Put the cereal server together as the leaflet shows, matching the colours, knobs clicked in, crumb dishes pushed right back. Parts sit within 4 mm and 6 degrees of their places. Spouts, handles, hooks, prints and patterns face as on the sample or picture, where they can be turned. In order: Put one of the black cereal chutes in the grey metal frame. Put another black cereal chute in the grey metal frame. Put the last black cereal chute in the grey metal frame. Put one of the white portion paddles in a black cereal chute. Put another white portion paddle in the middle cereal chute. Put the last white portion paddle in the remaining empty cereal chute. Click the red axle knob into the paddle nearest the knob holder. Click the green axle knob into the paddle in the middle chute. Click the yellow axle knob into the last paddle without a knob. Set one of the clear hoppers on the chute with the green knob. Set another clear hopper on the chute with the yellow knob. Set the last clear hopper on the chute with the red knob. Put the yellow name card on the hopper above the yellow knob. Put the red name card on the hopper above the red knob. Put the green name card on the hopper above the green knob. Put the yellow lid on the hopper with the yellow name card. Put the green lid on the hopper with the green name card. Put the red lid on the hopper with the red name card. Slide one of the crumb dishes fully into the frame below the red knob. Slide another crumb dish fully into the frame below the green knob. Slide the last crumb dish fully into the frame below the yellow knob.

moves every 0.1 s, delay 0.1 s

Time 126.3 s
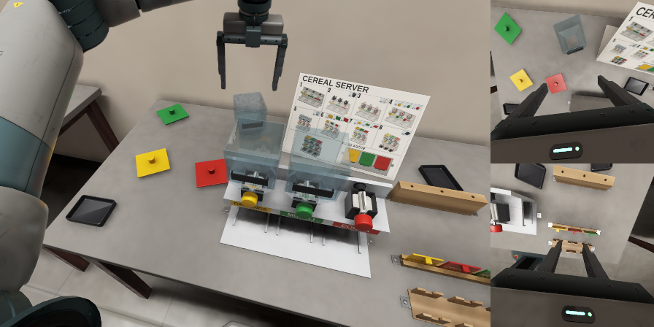C549 R626597297500600500597500477052e666549224 L502590403496599511600504504128e432530353

L503549568510491499500
L502548566510491498500
L502545561510492498500
L501538546
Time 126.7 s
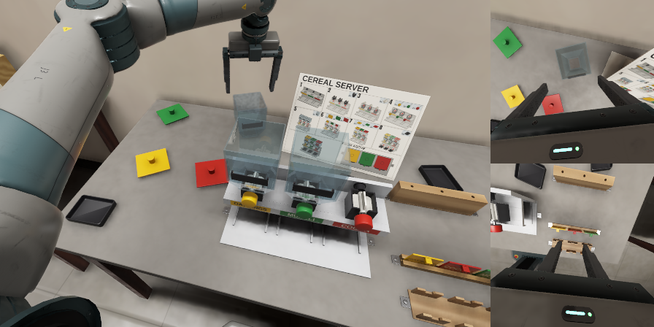C549 R626597297500600500597500477052e666549224 L503605425495598519599502514128e443540355

L500531530506497499500
L499520515504498500500
hold
hold
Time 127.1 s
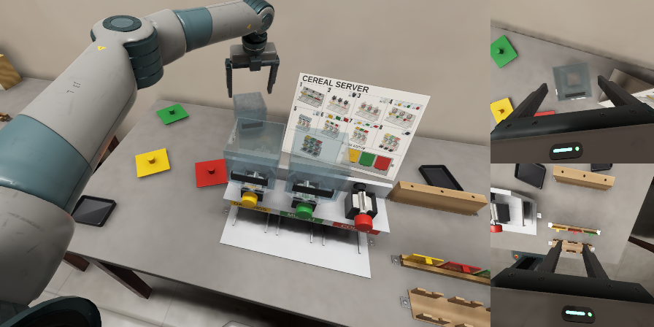C549 R626597297500600500597500477052e665549224 L503615435495597524598500518128e448546355

hold
hold
hold
hold
R498498500
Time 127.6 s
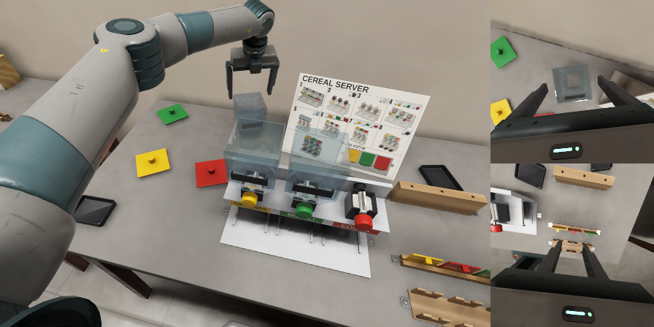C549 R626597297500600500597500477052e666549224 L503616435495597525598500519128e448546355

R497498500
L498499499
hold
hold
hold
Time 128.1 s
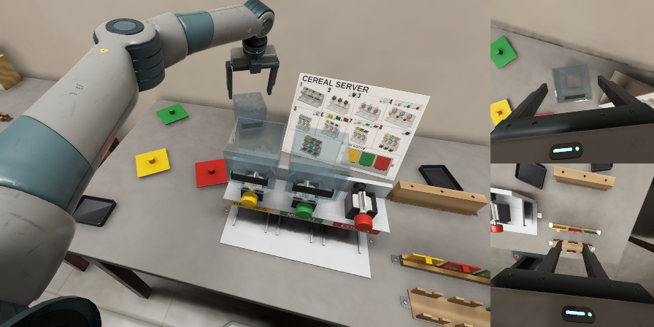C549 R626597297500600500597500477052e665549225 L503616435495597525598500519128e448546355

L498510499
L498520500
L497529500500500499500
L498530500
L498528499
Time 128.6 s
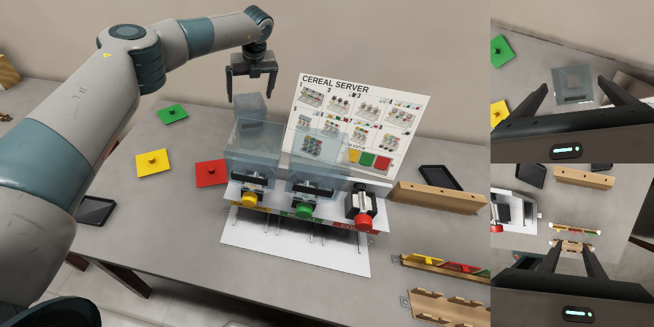C549 R626597297500600500597500477052e665549225 L503622435495597525598500519128e448550355

L499523499
L499516498
hold
hold
